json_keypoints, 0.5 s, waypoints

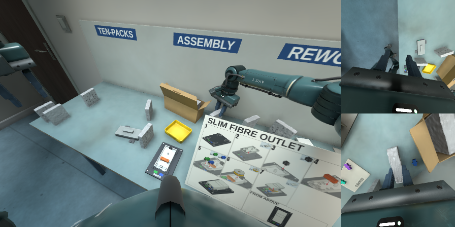R 586 -248 90, -4 7 -100, 85 53 0, 20. L 392 382 325, 0 -1 -100, 77 -64 1, 45. Base. Head 0 43. Camera 112 0 524, 73 0 -68, 0 -100 0
{"right": {"points": [590.8, -256.7, 209.1, 568.5, -258.7, 89.5, 602.7, -237.0, 89.6]}, "left": {"points": [391.1, 382.9, 445.3, 416.5, 361.4, 325.6, 366.8, 402.9, 325.1]}, "base": [0.0, 0.0, 0.000], "head": [-0.001, 0.750]}

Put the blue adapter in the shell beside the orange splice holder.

{"right": {"points": [515.0, -252.2, 211.0, 492.9, -248.4, 91.4, 530.2, -235.0, 91.5]}, "left": {"points": [390.8, 382.7, 445.5, 416.3, 361.2, 325.8, 366.6, 402.7, 325.2]}, "base": [0.1, 0.1, 0.000]}
